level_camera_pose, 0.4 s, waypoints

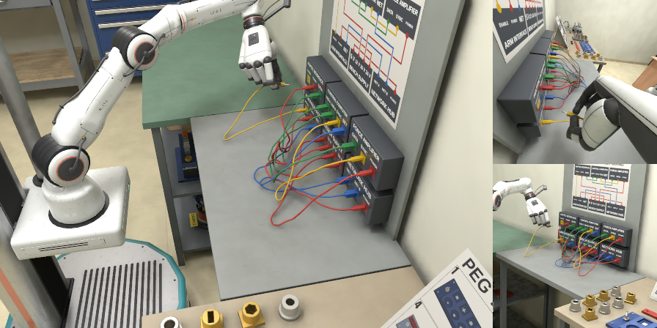R 84 632 1190, 38 92 -8, -22 1 -98, 0, tips 25 53 154, 26 78 156, 9 64 88, -15 62 79, -32 60 72. Base. Camera 775, -2 62 78, 100 3 0
R521658548538592492478501402000t500500500i500500500m500500500r500500500l500500500 B500500500

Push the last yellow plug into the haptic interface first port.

R521657547538592491476501403000t503520489i504482489l501500500
